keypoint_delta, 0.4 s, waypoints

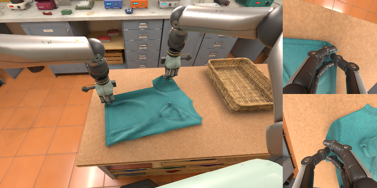R 149 492 548, -1 100 6, 22 6 -97, 0, tips 0 -8 144, 23 -8 143, 0 8 150, -23 -8 143. L -171 544 421, -1 100 5, -22 -5 97, 0, tips 0 10 144, 23 6 144, 0 -7 149, -23 7 143. Base. Camera 588, 0 76 65, 100 0 0

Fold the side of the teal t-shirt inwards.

R501498496499500501499501501t500514493i500500500m500483493r500500500 L500501498499499502499500502t500485493i500503499m500516494r500501500 B500500500
